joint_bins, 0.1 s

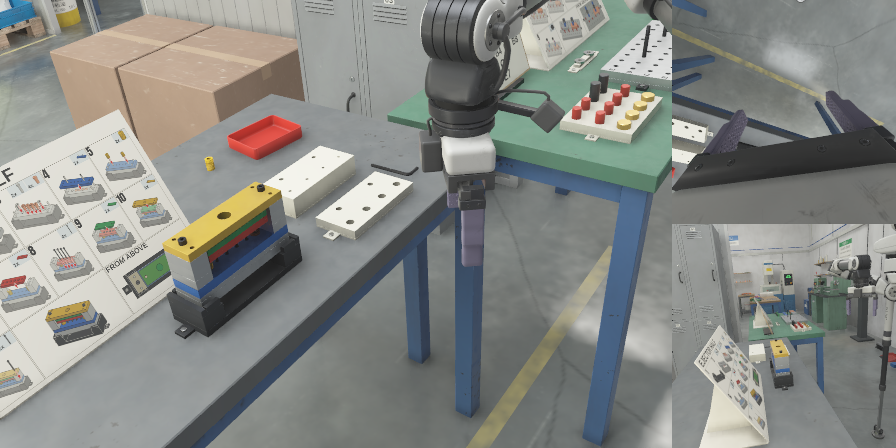R joints 54 112 -73 130 -61 87 51, 558 108 258, -2 3 -100, -46 89 3, 110. Torso joints 669. Base. Camera 352 712 698, 44 -71 -56, -88 -46 -10

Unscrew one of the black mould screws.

130 130 127 128 128 128 126 255 127 128 128 128
